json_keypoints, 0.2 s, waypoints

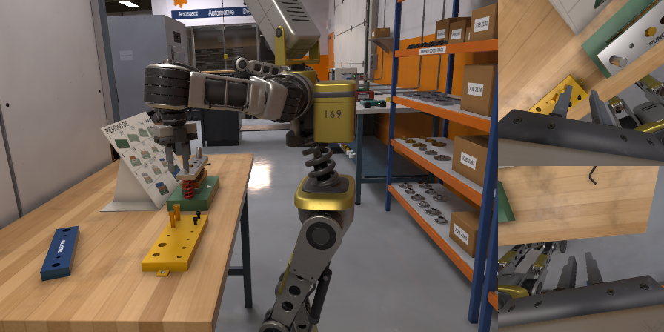R 337 -385 1083, 0 0 -100, 34 -94 0, 18. L 352 198 1018, 0 -1 -100, -66 -75 0, 33. Base. Camera -141 1141 1283, 28 -93 -25, -96 -28 -4
{"right": {"points": [336.8, -384.8, 1203.2, 330.0, -366.5, 1083.3, 343.2, -402.7, 1083.2]}, "left": {"points": [351.3, 198.9, 1138.1, 334.0, 177.8, 1018.2, 369.4, 218.0, 1018.0]}, "base": [0.0, 0.0, 0.000]}

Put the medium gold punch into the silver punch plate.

{"right": {"points": [336.7, -384.8, 1203.1, 330.0, -366.7, 1083.1, 343.2, -402.8, 1083.1]}, "left": {"points": [339.9, 247.0, 1115.1, 321.6, 228.0, 995.0, 359.0, 266.2, 995.1]}}
